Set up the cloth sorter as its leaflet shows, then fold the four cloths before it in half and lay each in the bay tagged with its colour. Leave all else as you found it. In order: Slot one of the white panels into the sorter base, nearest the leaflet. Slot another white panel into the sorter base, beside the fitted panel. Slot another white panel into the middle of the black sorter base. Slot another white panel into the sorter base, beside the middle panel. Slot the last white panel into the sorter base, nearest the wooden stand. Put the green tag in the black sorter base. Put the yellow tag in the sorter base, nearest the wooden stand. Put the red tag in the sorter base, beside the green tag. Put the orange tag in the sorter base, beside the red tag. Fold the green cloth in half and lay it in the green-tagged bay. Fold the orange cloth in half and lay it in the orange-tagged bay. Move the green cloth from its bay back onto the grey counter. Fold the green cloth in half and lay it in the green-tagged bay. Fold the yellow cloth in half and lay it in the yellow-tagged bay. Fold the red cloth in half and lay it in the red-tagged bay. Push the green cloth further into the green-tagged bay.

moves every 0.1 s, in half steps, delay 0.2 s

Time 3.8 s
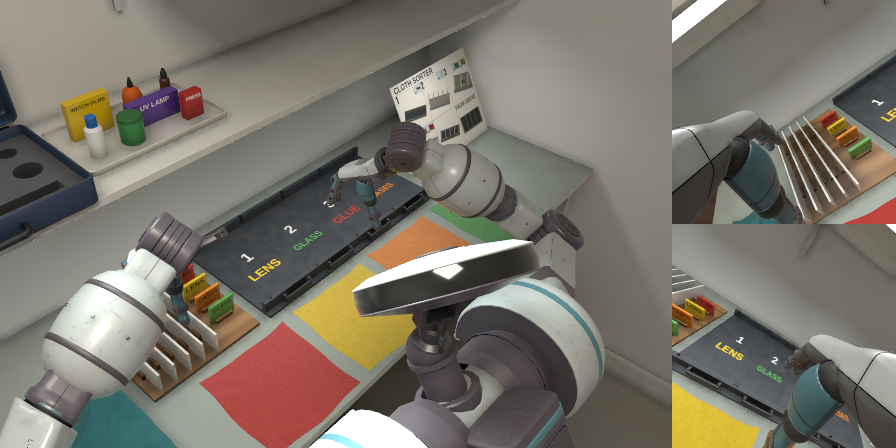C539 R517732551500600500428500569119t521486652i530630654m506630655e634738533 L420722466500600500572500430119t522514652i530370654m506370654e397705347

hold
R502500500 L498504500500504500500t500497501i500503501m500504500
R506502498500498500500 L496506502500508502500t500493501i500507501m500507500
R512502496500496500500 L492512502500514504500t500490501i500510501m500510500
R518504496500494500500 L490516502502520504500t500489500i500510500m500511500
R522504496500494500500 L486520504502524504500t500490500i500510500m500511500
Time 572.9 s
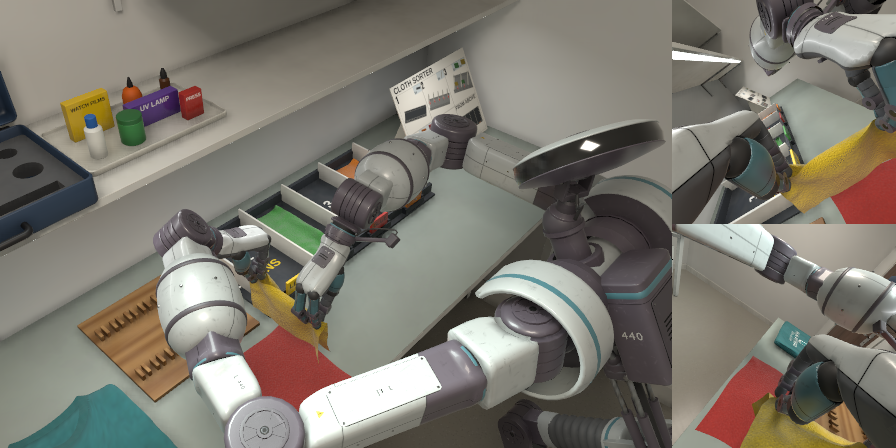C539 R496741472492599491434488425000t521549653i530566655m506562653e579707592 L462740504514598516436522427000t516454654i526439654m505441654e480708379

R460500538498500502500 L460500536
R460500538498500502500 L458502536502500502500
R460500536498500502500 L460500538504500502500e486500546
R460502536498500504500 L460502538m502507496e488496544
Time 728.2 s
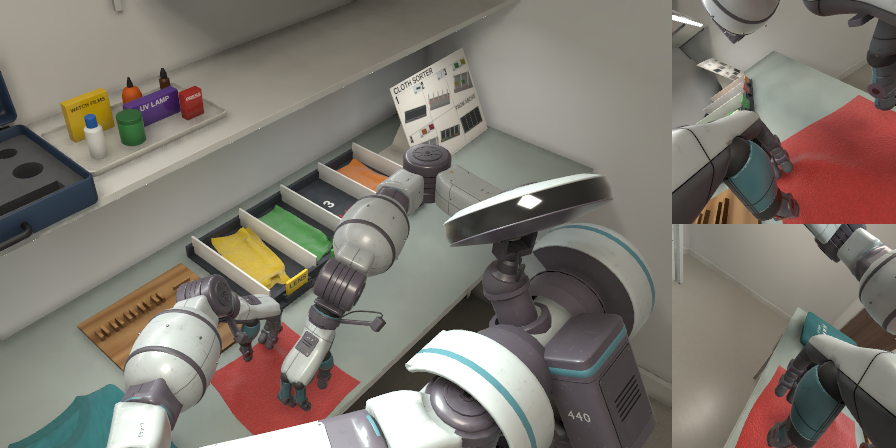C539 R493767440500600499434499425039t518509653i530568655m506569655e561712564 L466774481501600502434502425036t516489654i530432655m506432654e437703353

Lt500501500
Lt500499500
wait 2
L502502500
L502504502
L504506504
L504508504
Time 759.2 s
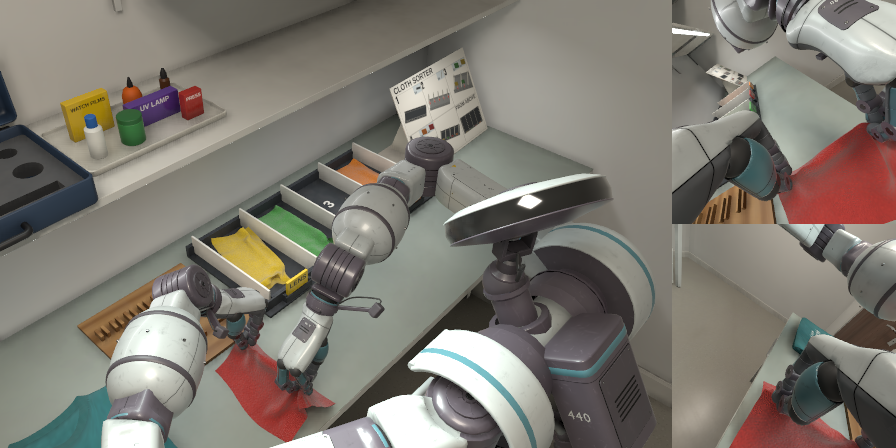C539 R491757441498600498434497425000t519549652i532555652m505563656e561707565 L460758471502600502434503425000t518454654i526436655m506440654e441700342

R502466502498500502500e508478506 L500466502502500498500e502486498
R500466502498500502500e508480506 L500466504504500496500
R500466504496500504500 L498466504504500496500
R502470504 L498470502
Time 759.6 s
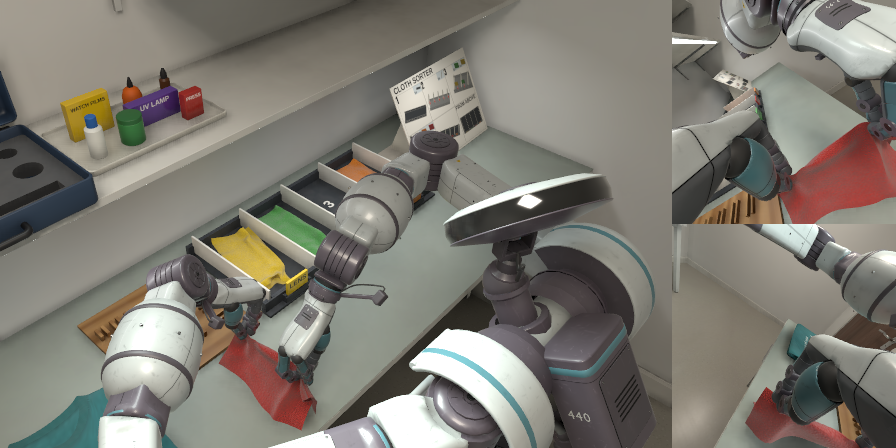C539 R491749442496600495434494425000t519549652i532555652m505563656e563704566 L459750472504600504434506425000t518454654i526436655m506440654e442698341

R502476502498500502500 L500476502502500498500
R500482500 L500482502
R500486500498500500500 L500486500502500498500
hold
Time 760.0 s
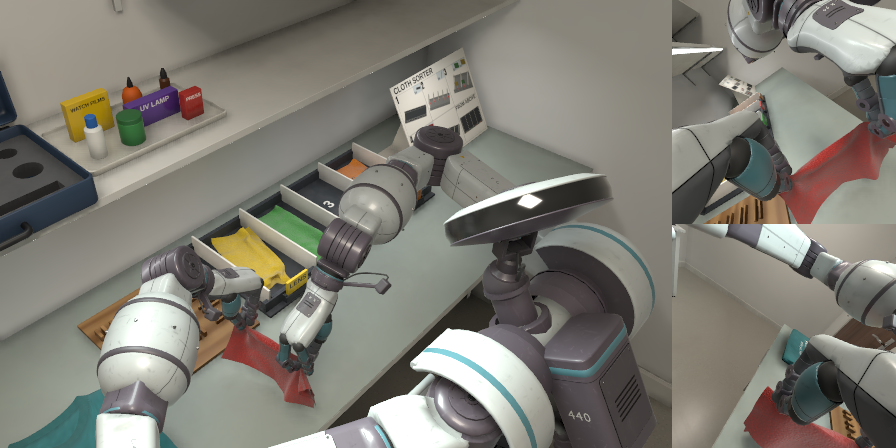C539 R491743442494600493434491425000t519549652i532555652m505563656e565701567 L459744473506600507434509425000t518454654i526436655m506440654e442697341

R500498502
hold
hold
hold
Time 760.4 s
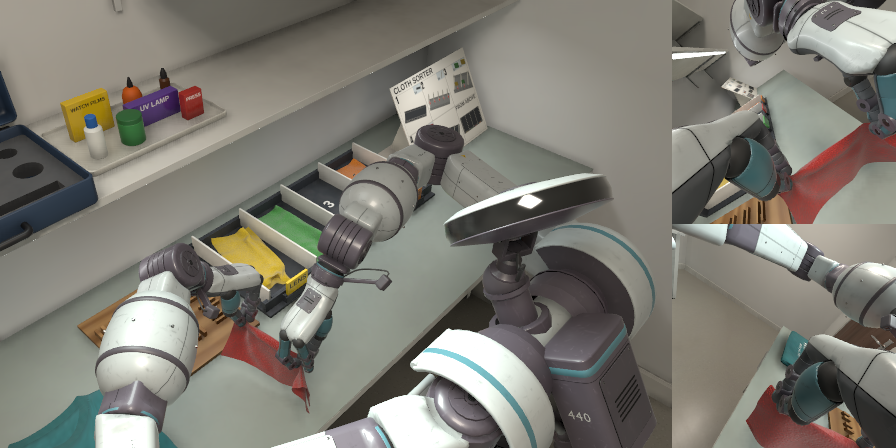C539 R492741442494600492434490425000t519549652i532555652m505563656e565701567 L459742473507599508434510425000t518454654i526436655m506440654e442697341

hold
hold
hold
hold
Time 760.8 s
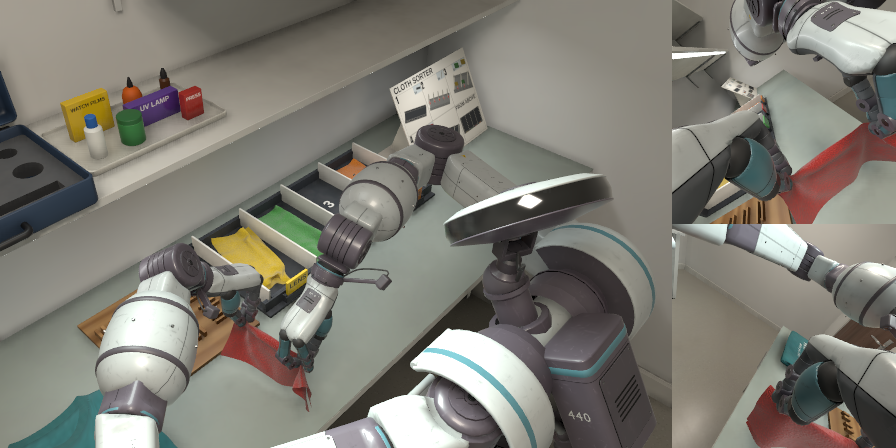C539 R491741442494600492434490425000t519549652i532555652m505563656e566701567 L459742473507599508434510425000t518454654i526436655m506440654e442697341

hold
hold
hold
hold
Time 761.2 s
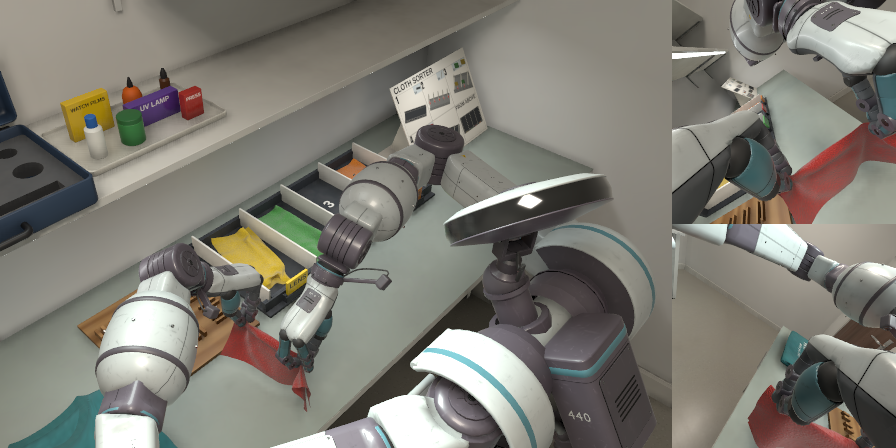C539 R491741442494600492434490425000t519549652i532555652m505563656e566701567 L459742473507599508434510425000t518454654i526436655m506440654e442697341

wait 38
B500498500
B500494500
B500491500
B501487500
B501484500
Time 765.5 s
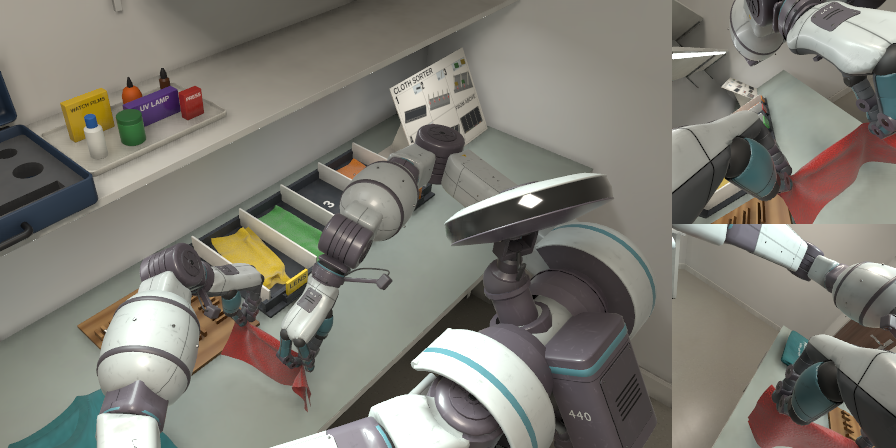C539 R492741443494600493434490425000t519549652i532555652m505563656e566701568 L460742474507599508434510425000t518454654i526436655m506440654e443697341

L500500502 B501481500
B500478500
B500475500
B501472500
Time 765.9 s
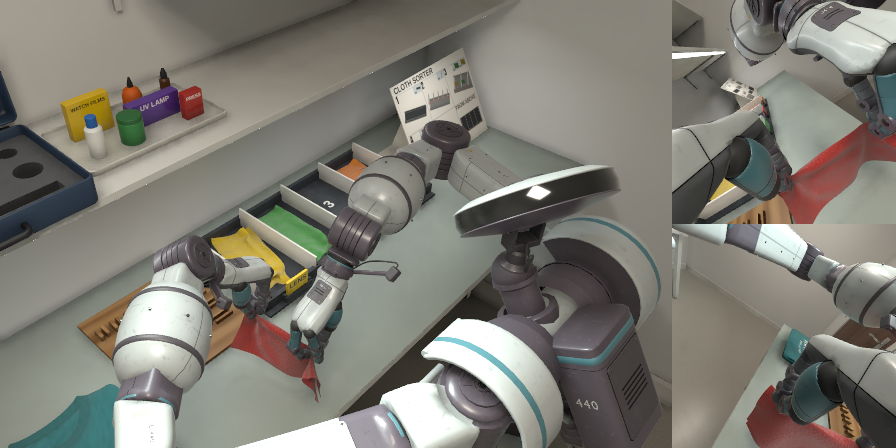C539 R497741449494600493434490425000t519549652i532555652m505563656e570701573 L465742479507599508434510425000t518454654i526436655m506440654e447697346

B501470500
B501467500
B501465499
B501464499
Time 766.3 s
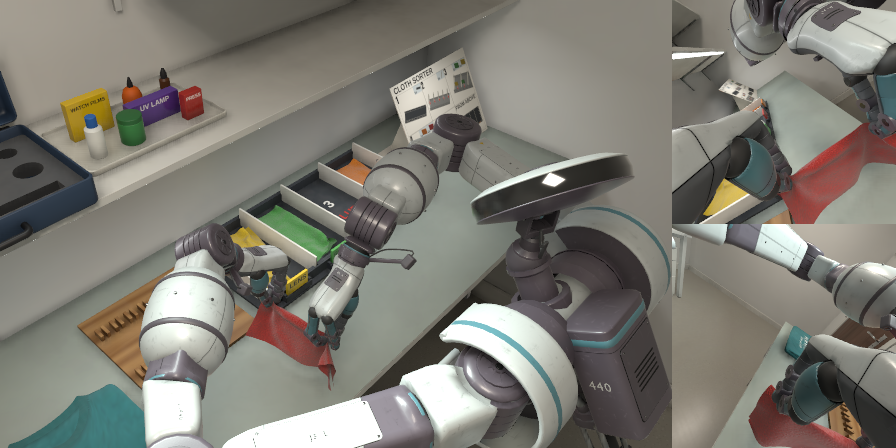C539 R505741458494600493434490425000t519549652i532555652m505563656e578701581 L473742488507599508434510425000t518454654i526436655m506440654e455697355

B501463500
B502461500
B502460500
B501460500
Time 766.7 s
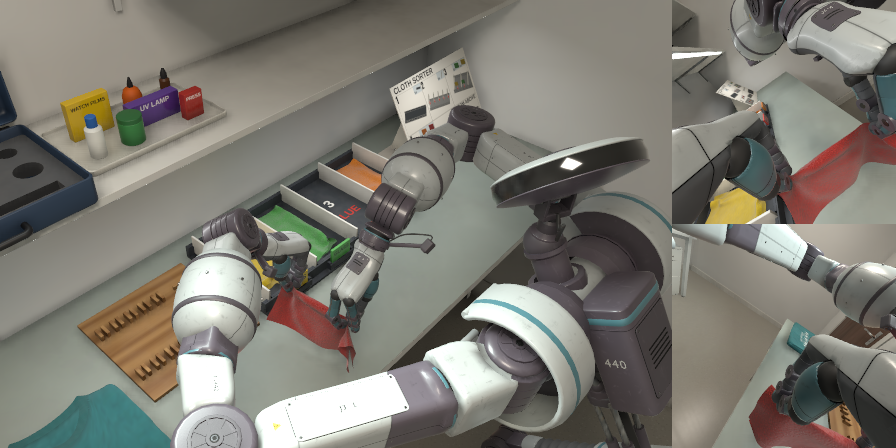C539 R516741469494600493434490426000t519549652i532555652m505563656e589701593 L484742500507599508434510426000t518454654i526436655m506440654e465697366

B501460500
B501460500
B501461500
B501461500
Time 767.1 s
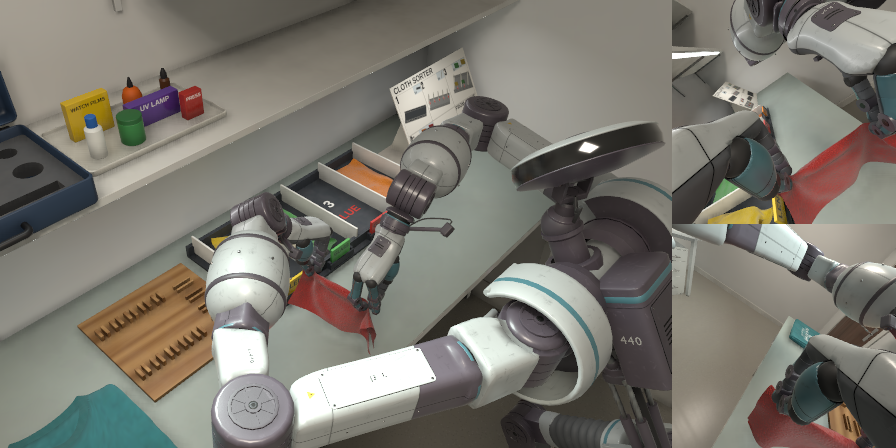C539 R527741482494600492434490426000t519549652i532555652m505563656e600701605 L495742513507599508434510426000t518454654i526436655m506440654e476697379

B501462500
B501463500
B501465499
B502467499
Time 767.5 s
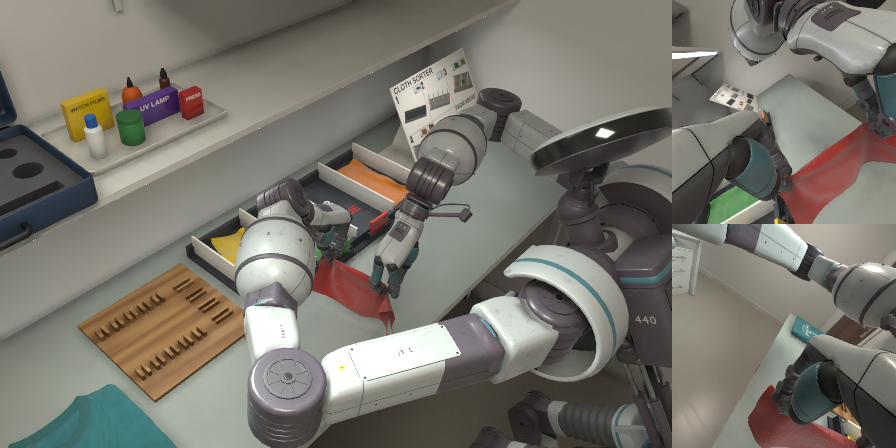C539 R538741494494600492434490426000t519549652i532555652m505563656e611701618 L506742525507599508434510426000t518454654i526436655m506440654e487697391

B501469500
B501472500
B501475500
B501477500
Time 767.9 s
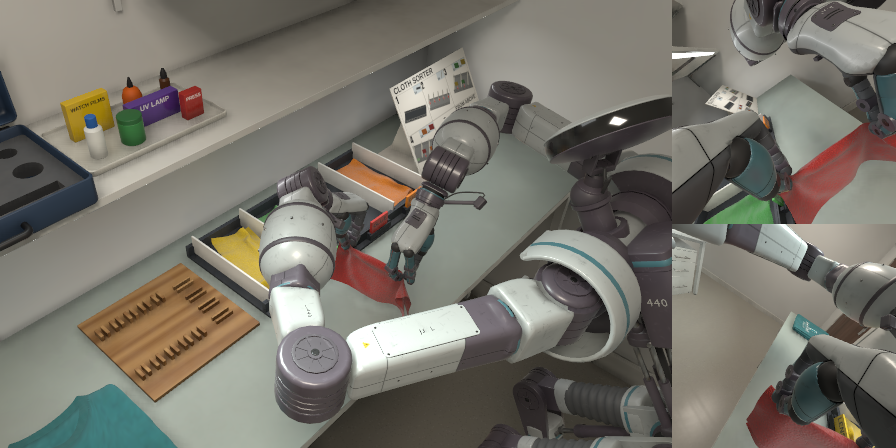C539 R547741505494600492434490426000t519549652i532555652m505563656e621701628 L515742536507599508434510426000t518454654i526436655m506440654e496697402

B500480500
B500483500
B501487500
B501490500
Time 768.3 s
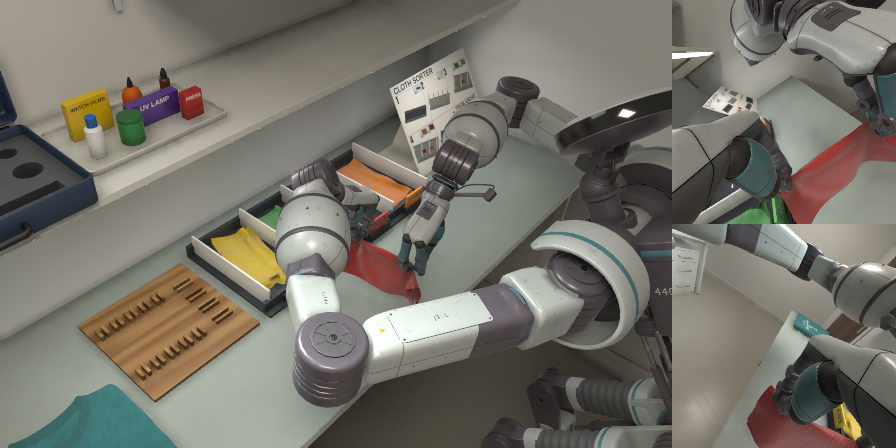C539 R554741512494600492434490426000t519549652i532555652m505563656e628701636 L522742543507599508434510426000t518454654i526436655m506440654e503697410

B500493500
hold
hold
hold
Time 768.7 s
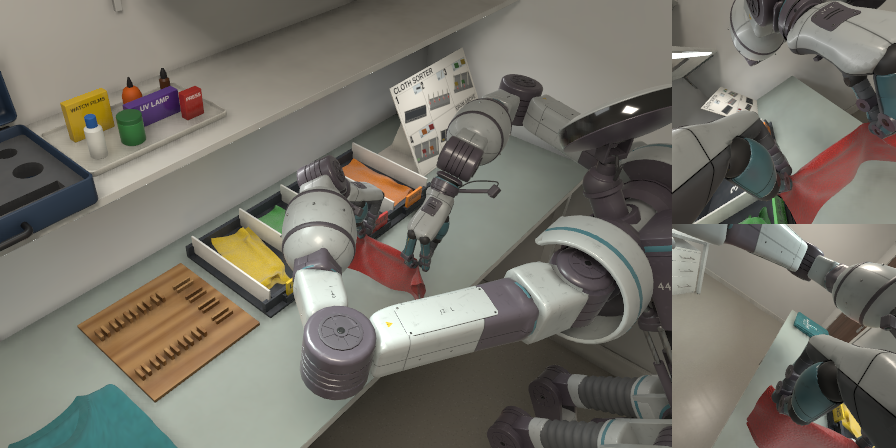C539 R556741515494600492434490426000t519549652i532555652m505563656e631701639 L524742545507599508434510426000t518454654i526436655m506440654e506697413

hold
hold
hold
hold
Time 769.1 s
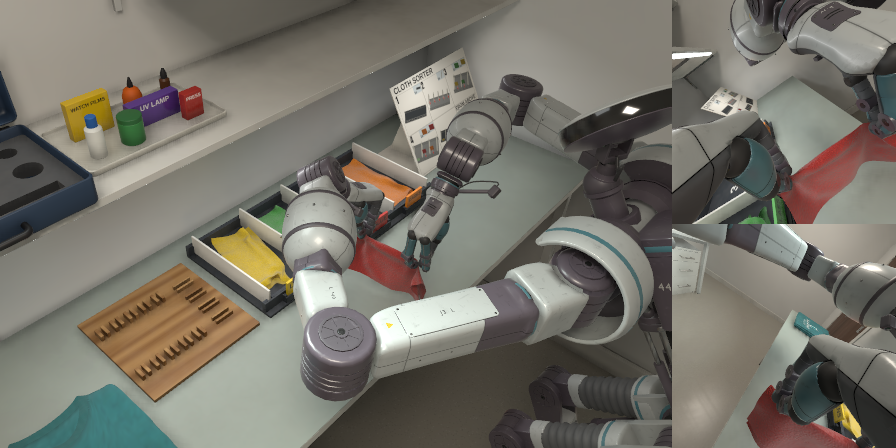C539 R556741514494600493434490426000t519549652i532555652m505563656e631701639 L524742545507599508434510426000t518454654i526436655m506440654e506697413

hold
hold
hold
hold
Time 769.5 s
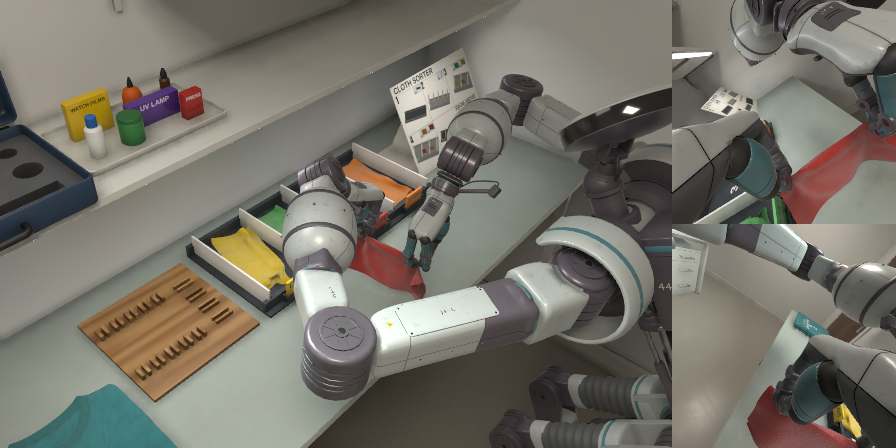C539 R556741514494600493434490426000t519549652i532555652m505563656e631701639 L524742545507599508434510426000t518454654i526436655m506440654e506697413

hold
hold
hold
hold
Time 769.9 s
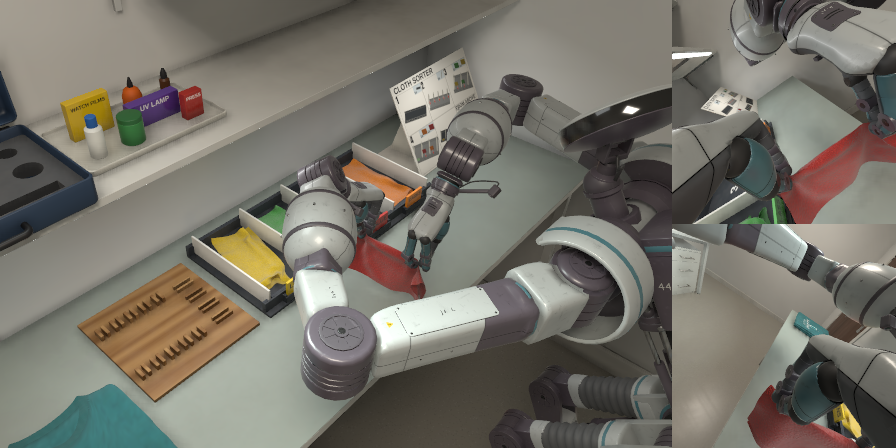C539 R556741515494600493434490426000t519549652i532555652m505563656e631701639 L524742545507599508434510426000t518454654i526436655m506440654e506697413

hold
hold
hold
hold
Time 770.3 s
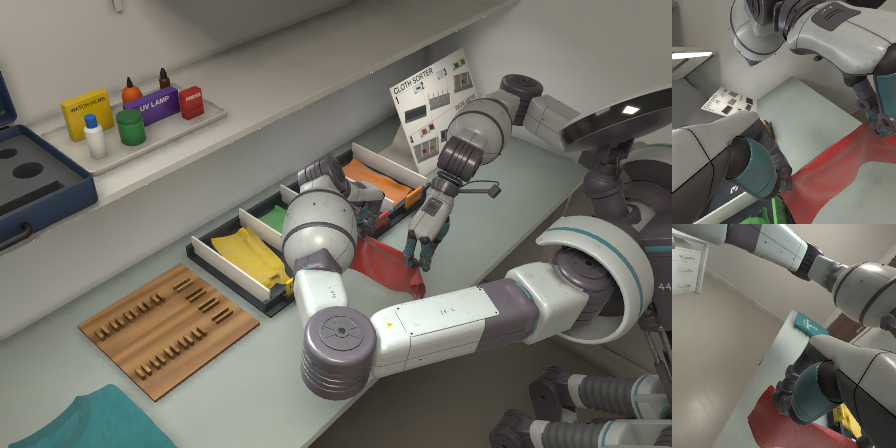C539 R556741515494600493434490426000t519549652i532555652m505563656e631701639 L524742545507599508434510426000t518454654i526436655m506440654e506697413

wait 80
R504496504498500502500 L502496502502500498500
R508492508494500506500 L504492506506500496500
R512486514492500508500 L508486510510500492500
R514484518488500510500 L512482514512500490500
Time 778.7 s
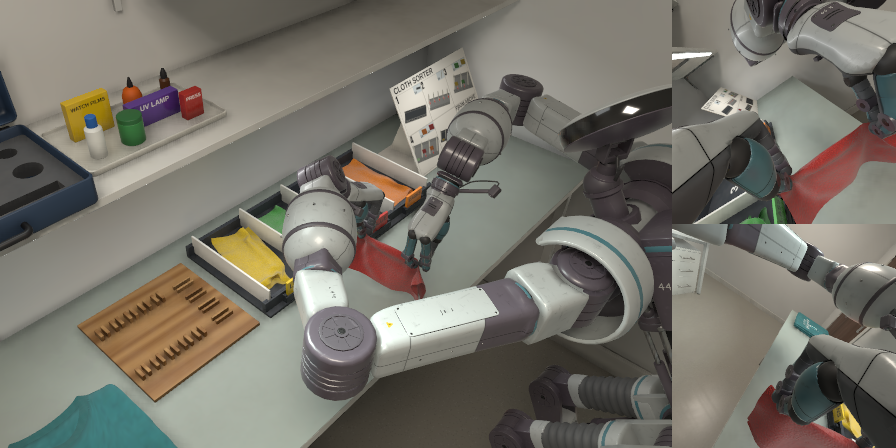C539 R556741515493599492434490426000t519549652i532555652m505563656e631701639 L524742545507599508434511426000t518454654i526436655m506440654e506697413

R518480522486500512500 L512478518514498488500
R520476526484498516500 L514476520516498486500
R522474534482498516500 L514474528518498484500
R520478542484500514500 L512476536518500486500
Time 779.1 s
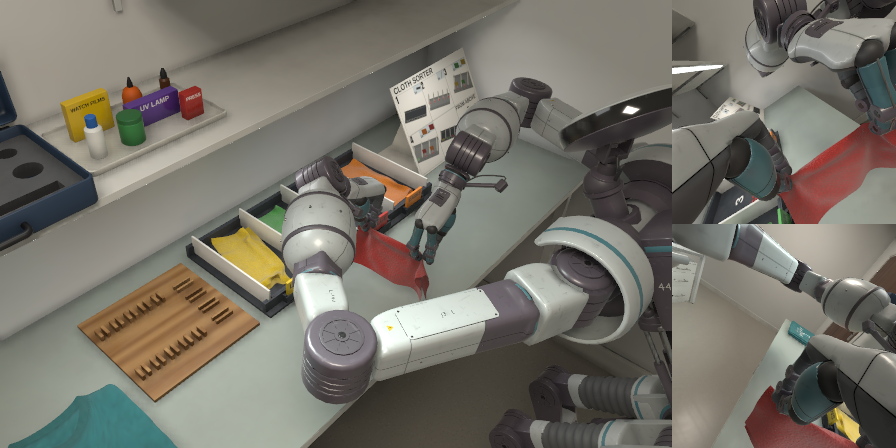C539 R559737518486598484435479427000t519549652i532555652m505563656e641706644 L527738549513598517435521427000t518454654i526436655m506440654e507698412

R514484548486500512500e580522523 L508482544514500488500
R508488552490500508500e572516518 L506488550510500492500e488500534
R502494556494500504500e562514512 L502494554508500496500e484496542
R500498556e552512510 L498498556
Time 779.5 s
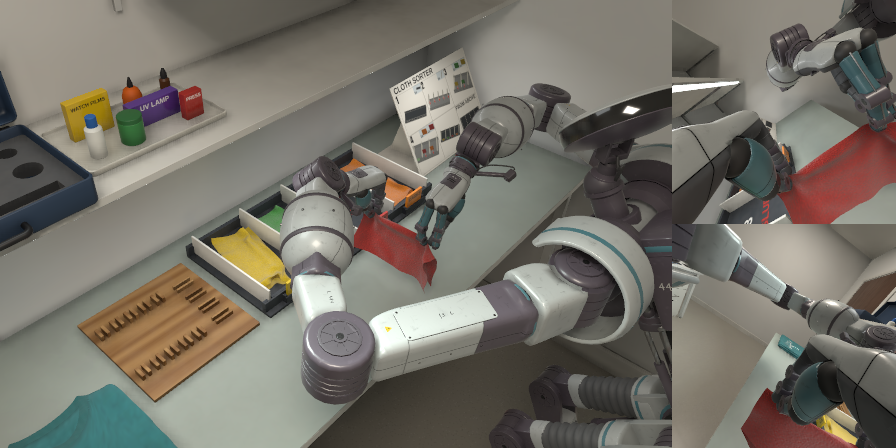C539 R562732526476593473439464430000t519549652i532555652m505563656e657712650 L529733556522593528438536430000t518454654i526436655m507440654e506700414

R498500556498500500500e546510508 L498500554502498498500
R496500554e540508506 L498500554
R496500556e540508506 L498498554502500500500
R498500556500500500500e534510502 L496498556
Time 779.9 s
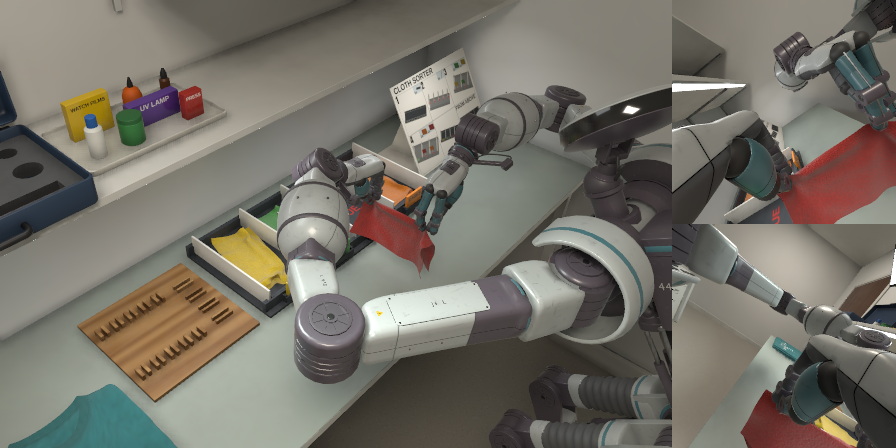C539 R562731538474592470439460431000t519549652i532555652m505563656e669715653 L529732568524592531439539431000t518454654i526436655m507440654e502700424

R496500556e534512504 L496500556502500500500
R496500556500500502500e532508502 L498500556502498500500
R496500554 L498500554502498500500
R498500554 L496500554
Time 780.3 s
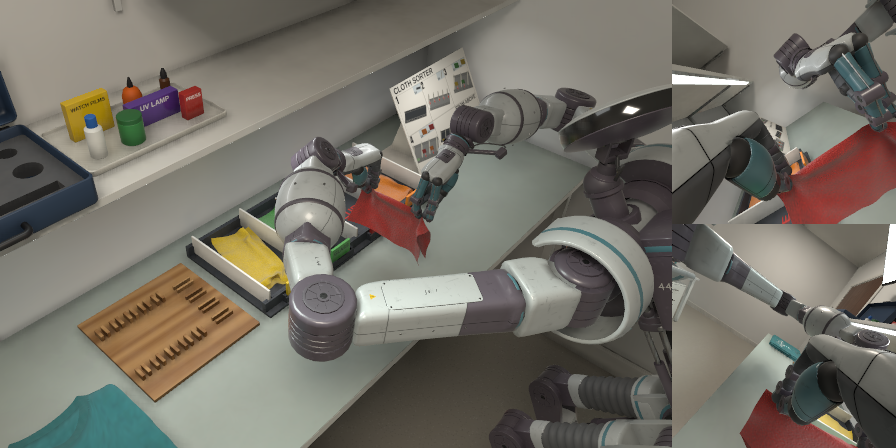C539 R561731550474592470439460431000t519549652i532555652m505563656e677717653 L528732580525592532439540431000t518454654i526436655m507440654e499700436

R498500556 L496500554504500500500
R496500556498500500500 L496500556e496498552
R496498556 L496500554e498492550
R498500554 L498498554
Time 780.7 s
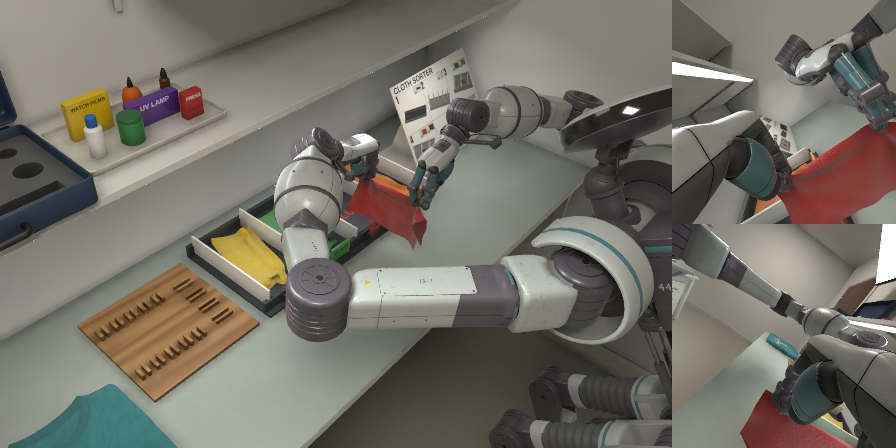C539 R560731561473591470440459431000t519549652i532555652m505563656e683719654 L527732591525591533440541432000t518454654i526436655m507440654e498701447

R496498554 L498498554502498502500
R494502554500500500500 L496502556
R494500556e514502500 L492500556502498500500
R494500556e510500500 L492500556
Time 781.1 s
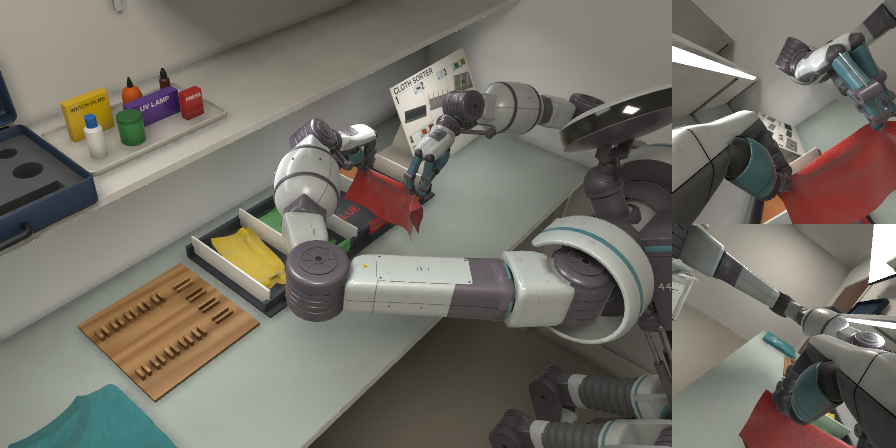C539 R559731573473591469440458432000t519549652i532555652m505563656e687722654 L526731603525591534440541432000t518454654i526436655m507440654e497700458

R492500554e506502500 L492500554
R490500552e502504500 L492500554
R490500554e502502500 L490500554
R490500554500500500500e498506498 L490500554
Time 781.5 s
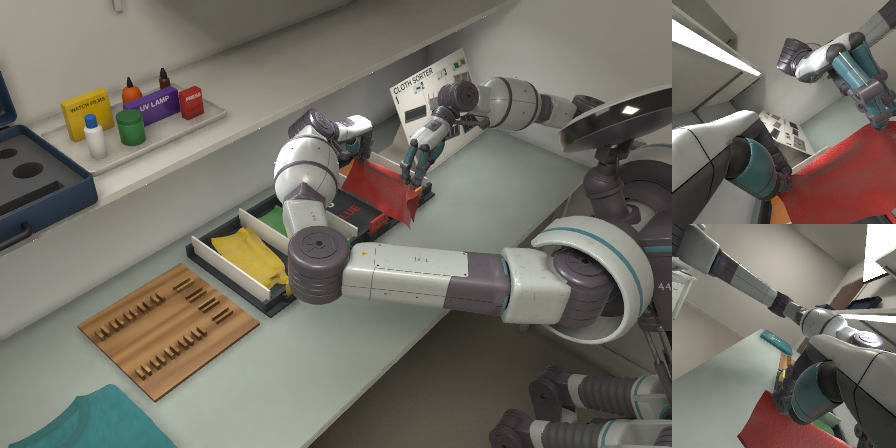C539 R557731585472591468440458432000t519549652i532555652m505563656e689723653 L524732615525591534440542432000t518454654i526436655m507440654e498701470

R488500554e494506498 L490500554
R488502554e494500500 L488500554
R486502554e490500500 L486502554
R484500552e488500500 L484500552
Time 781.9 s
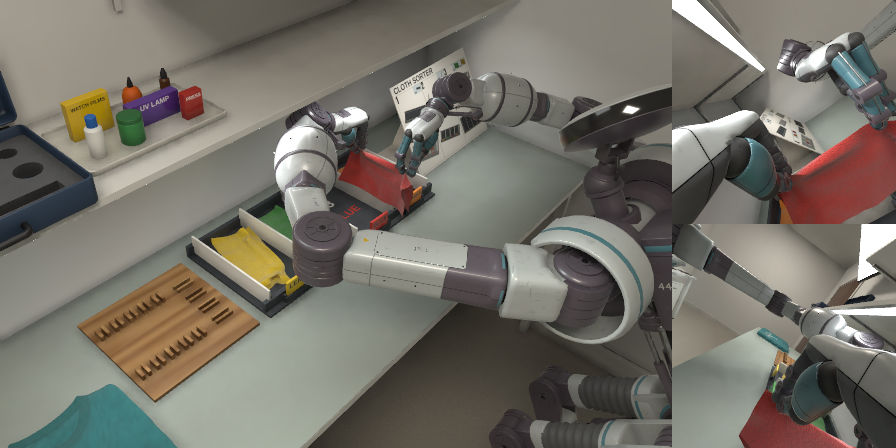C539 R555731596472591468440458432000t519549652i532555652m505563656e689724653 L522731626525591534440542432000t518454654i526436655m507440654e499701481

R484500552e486498500 L484500554
R484500552e486498500 L484502554
R484500552e484498500 L486500554
R484502552 L484500552
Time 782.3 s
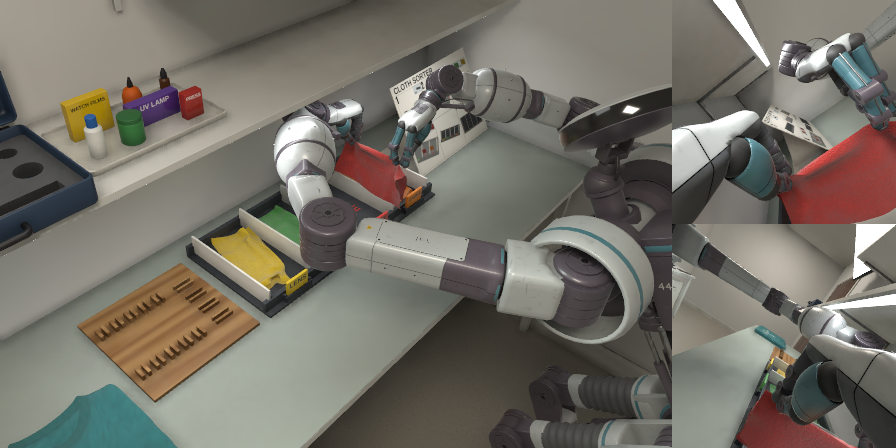C539 R551731607472591468440458432000t519549652i532555652m505563656e686724653 L518732637525591534440542432000t518454654i526436655m507440654e502701494

R484502552502500498500 L484504552
R484506550504500498500 L486508550498500504500e528494560
R486514538506500496500 L490514540496500508500e524486552
R492522524508500494500 L494518528494498510500
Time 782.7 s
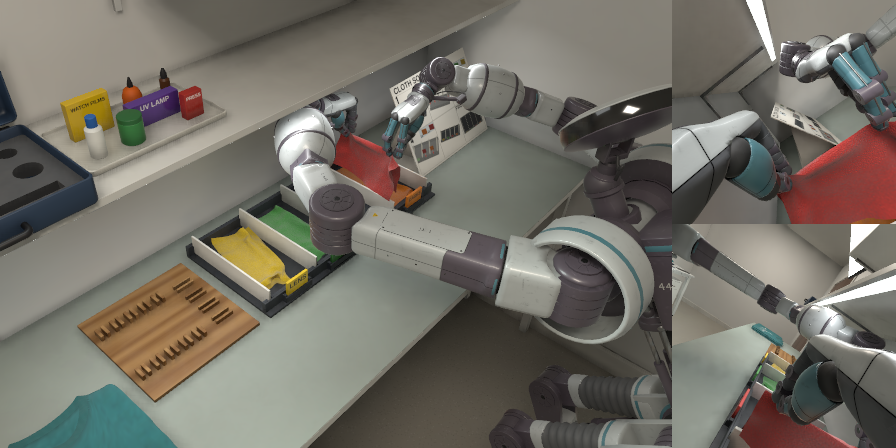C539 R547731618473591468440458432000t519549652i532555652m505563656e682724653 L515732649525591534440542432000t518454654i526436655m507440654e507702507

R496518510508502494500 L498518514492498508500
R498512502506502496500e500490500 L498514504494498508500
R500508498e502492500 L500508500
R502504498502500498500
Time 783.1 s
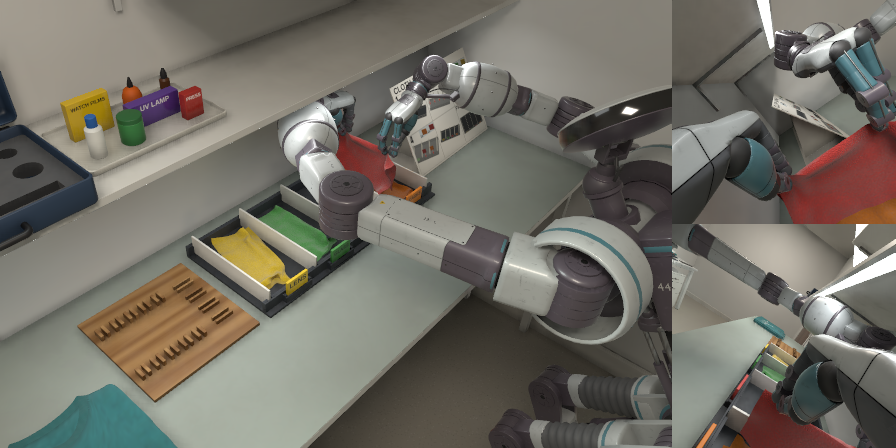C539 R545735624476593472439463430000t519549652i532555652m505563656e679723653 L513736655520593530438536430000t518454654i526436655m507440654e511700516

hold
hold
hold
R500500500
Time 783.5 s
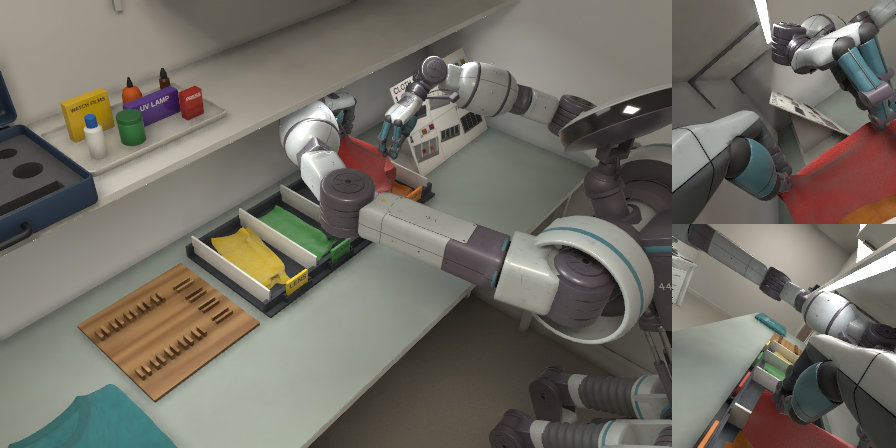C539 R545736624477594474438465430000t519549652i532555652m505563656e679722653 L513737655518594529438534429000t518454654i526436655m507440654e511699516

hold
hold
hold
hold
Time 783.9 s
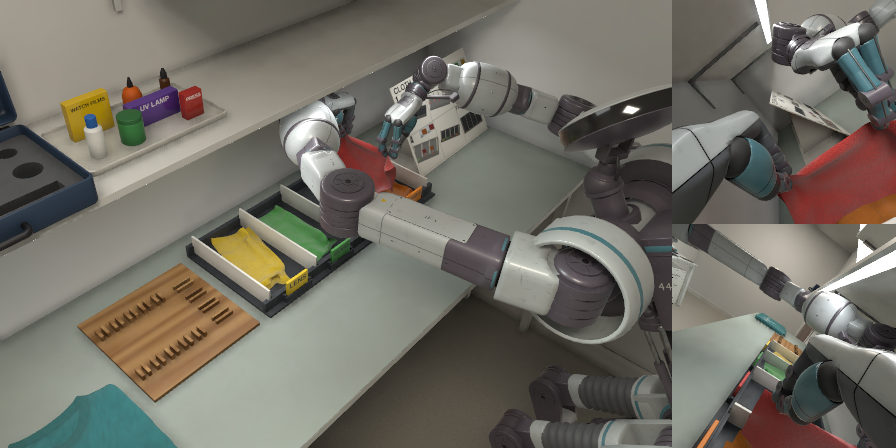C539 R545736624477594474438465430000t519549652i532555652m505563656e679722653 L513737655518594529438534429000t518454654i526436655m507440654e511699516

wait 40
R498502496 L498502496498500500500
R494504494 L496504494
R492508490 L492506490496500502500
R490510486 L490510488496500504500
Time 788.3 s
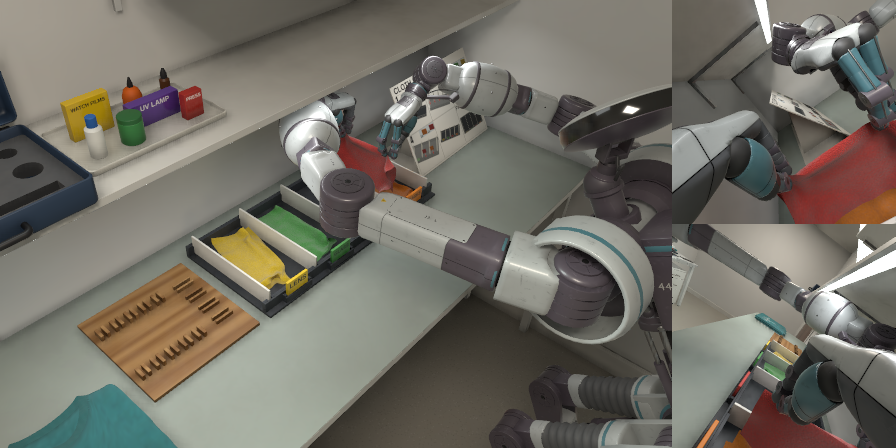C539 R545736624477594474438465430000t519549652i532555652m505563656e679722653 L512737654518594528438533429000t518454654i526436655m507440654e511699515

R488512482502500498500 L488512484496500506500
R484512480 L486514482494500506500
R484514478502500498500 L484512480494500506500
R484516478502500498500 L486514482494500506500
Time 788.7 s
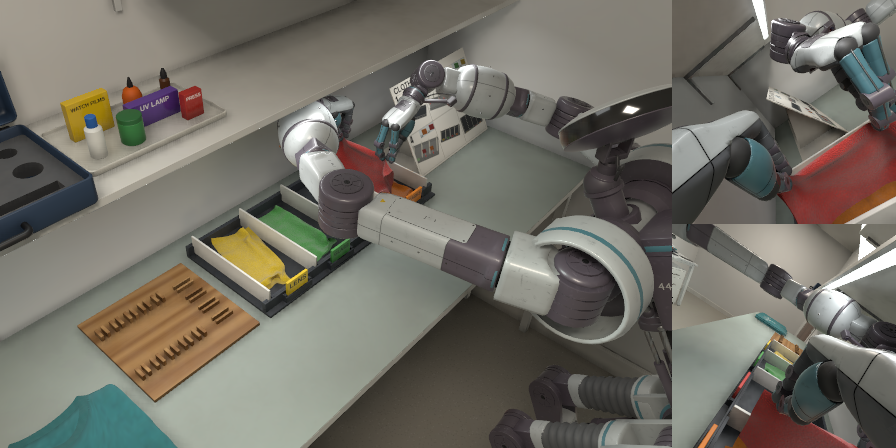C539 R543739621478594474438466429000t519549652i532555652m505563656e677723653 L511739652515595526437530428000t518454654i526436655m507440654e511699514

R484516480 L488514482494500506500
R484516480502500500500e488496500 L488514482492502506500
R486518480502500500500e488496500 L486516482492500506500
R486516482502500498500 L486518484492500506500
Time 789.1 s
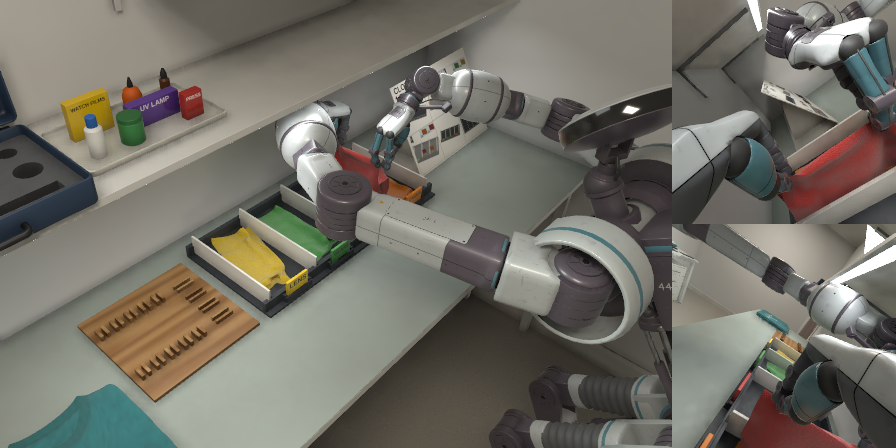C539 R540742617479595475438468429000t519549652i532555652m505563656e674724652 L508742647512597521436524427000t518454654i526436655m507440654e509698512

R486520482 L486518486492500508500
R484518484 L486520486490500510500e502484502
R484520484502500500500 L486518486490500510500e502482502
R486520484 L486518486490500508500e502490504
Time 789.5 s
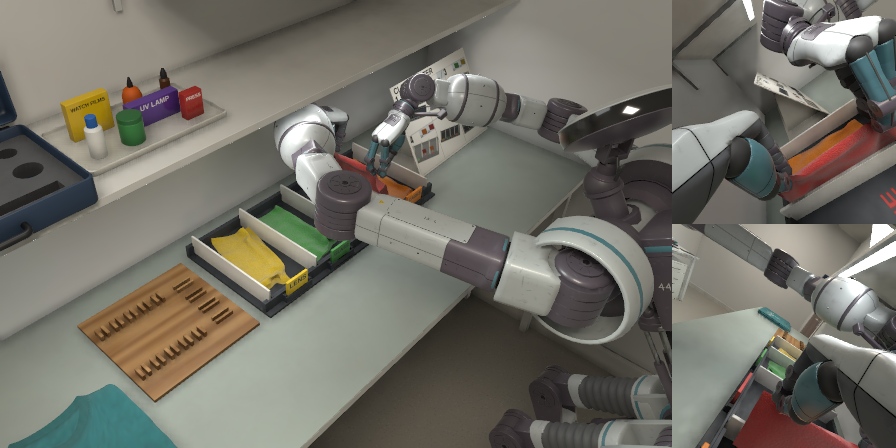C539 R537745613480595477437469428000t519549652i532555652m505563656e671724652 L505746644507599516435516426000t519454654i526436655m507440654e509697511

R486520482 L486520486490500508500e502494504
R486520484 L486520486492500508500e500492502
R486520486 L488518486492500510500
R486520484 L488522486490500510500
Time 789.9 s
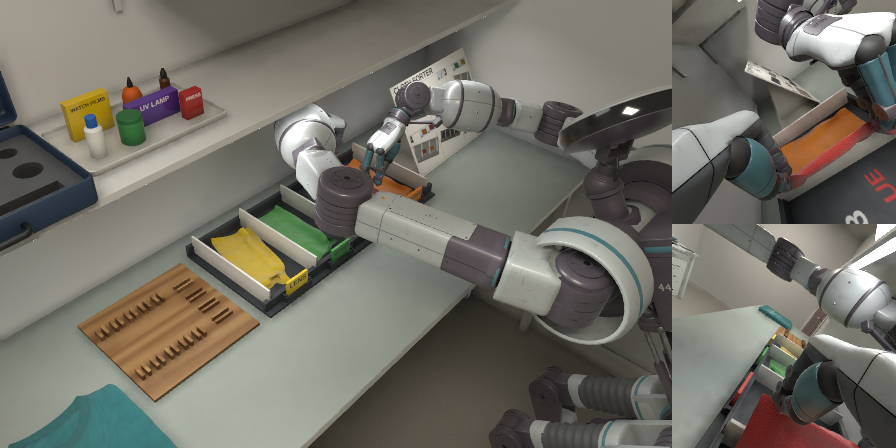C539 R534750609480595477437470428000t519549652i532555652m505563656e668726651 L501750640501600508434507425000t519454654i526436655m507440654e509695511

R486520484 L488520488490500508500
R486522484 L486520488490500508500
R486522486 L486520486490500510500
R486522484 L488520486490500510500
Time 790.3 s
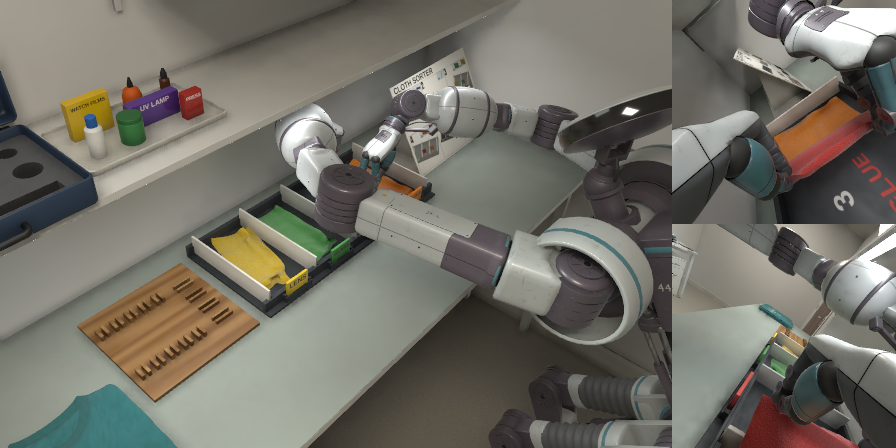C539 R531754606480595477437470428000t519549652i532555652m505563656e665729650 L499754637495600502434498425000t519454654i526436655m507440654e510693512

R486520484e490506494 L488520486492500508500
R486520484498500502500e490506494 L488520488492500508500
R486520484 L486520486492500508500
R486524484 L488522486490500508500
